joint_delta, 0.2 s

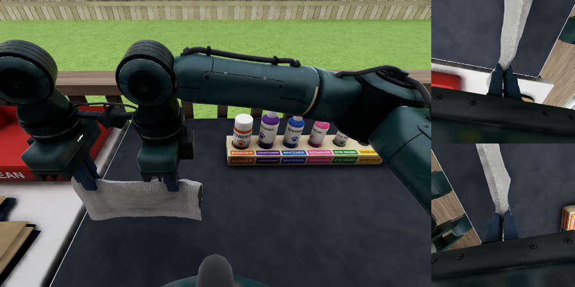R joints 90 2 -80 97 91 -100 6, 352 78 173, 1 0 -100, 100 -1 1, 5. L joints 101 62 -90 126 100 -94 -25, 355 230 172, 0 0 -100, -100 1 0, 4. Torso joints 349. Base. Head 0 42. Camera 113 0 483, 74 0 -67, 0 -100 0

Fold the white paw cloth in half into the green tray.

R519499503495519499504499 L518498503496519489500499 T498 B500500500 E499501
